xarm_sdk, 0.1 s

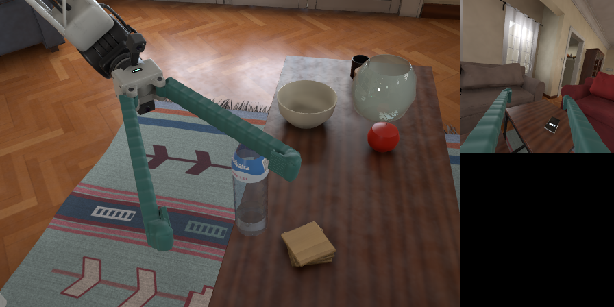R 695 281 451, 75 -65 -17, -65 -76 2, 190. Camera 807 -76 878, -22 71 -67, 97 25 -5
arm.set_servo_cartesian([694.5, 281.1, 450.6, 172.0, -80.3, -32.7])
arm.set_gripper_position(850)

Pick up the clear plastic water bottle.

arm.set_servo_cartesian([688.3, 285.9, 447.2, 172.1, -80.4, -32.3])
arm.set_gripper_position(837)
